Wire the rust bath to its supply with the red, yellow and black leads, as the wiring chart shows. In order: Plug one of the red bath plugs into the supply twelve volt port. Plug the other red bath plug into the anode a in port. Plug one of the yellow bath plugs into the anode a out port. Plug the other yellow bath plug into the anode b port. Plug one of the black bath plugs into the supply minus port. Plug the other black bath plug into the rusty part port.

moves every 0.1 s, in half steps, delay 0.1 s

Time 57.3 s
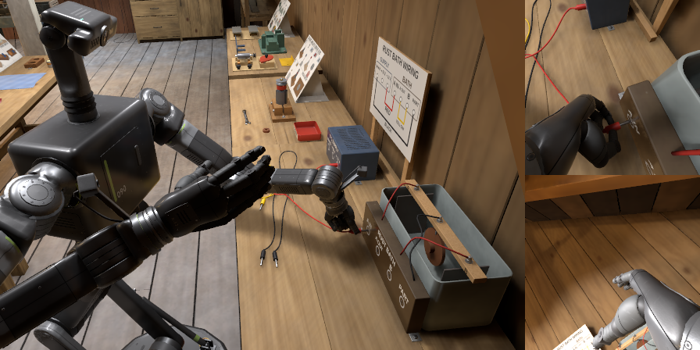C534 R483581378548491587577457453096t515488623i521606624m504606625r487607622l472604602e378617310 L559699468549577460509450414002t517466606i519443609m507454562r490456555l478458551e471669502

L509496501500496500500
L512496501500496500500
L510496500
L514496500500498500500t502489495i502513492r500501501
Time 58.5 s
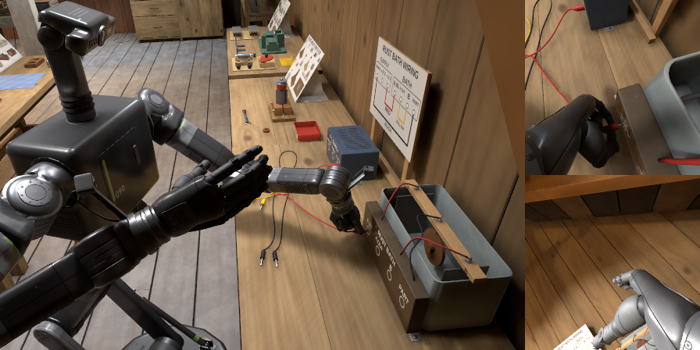C534 R482581378548491587577457453096t515488623i521606624m504606625r487607622l472604602e378617310 L563699469549578462513450414001t514465605i518443609m507455563r490457556l478458551e474665499

L525494503
hold
hold
hold
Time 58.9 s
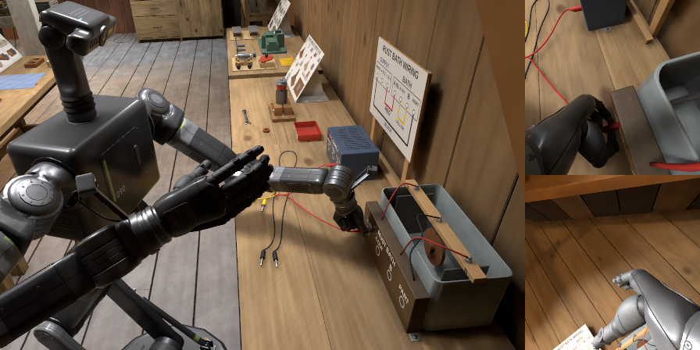C534 R482581378548491587577457453096t515488623i521606624m504606625r487607622l472604602e378617310 L565700469549578462513450414001t515465605i518443609m507455563r490457556l478458551e475664498

L504494501500502497500
L499496502500504497500
L496496502e497504515
L493496503500504500500
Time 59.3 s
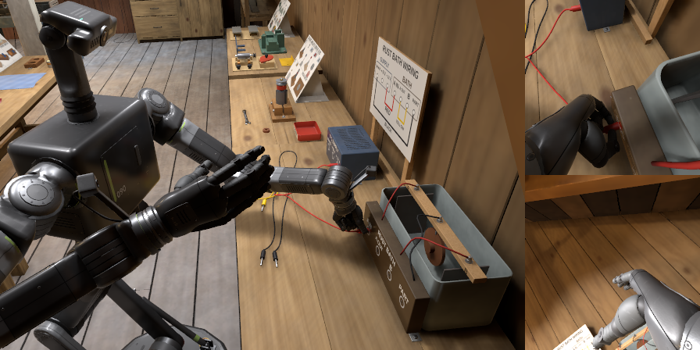C534 R483581378548491587577457453096t515488623i521606624m504606625r487607622l472604602e378617310 L565700469550578461511450414001t516465606i518443609m507455563r490457556l478458551e475665499

hold
hold
hold
Lt503483491i504517488l500500501
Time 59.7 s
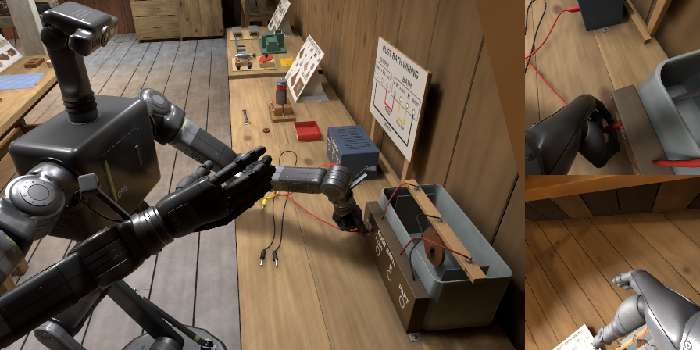C534 R483581378548491587577457453096t515488623i521606624m504606625r487607622l472604602e378617310 L565700469549578461510450414001t516465606i518443609m507455563r490457556l478458551e475665501

L499496502t502493497i502507494m500501505r500501502l501502502
Lt501504499i499493498m499499507r500502507l501502504
Lt501509502i499489499m499501510r500502509l501502507
Lt501510502i498488499
